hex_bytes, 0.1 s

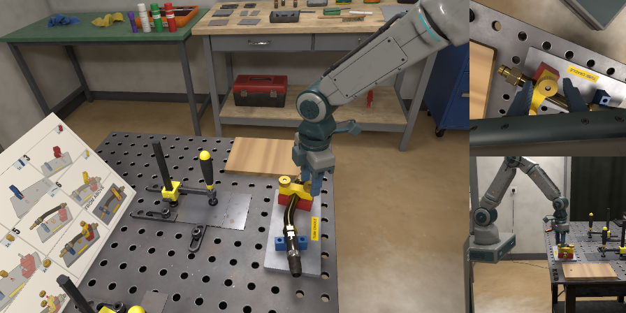R 139 536 553, -1 100 0, 24 1 -97, 44. Base. Camera 626, -5 62 78, 100 8 0

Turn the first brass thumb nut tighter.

80480580D7FB7FF77F990800800800
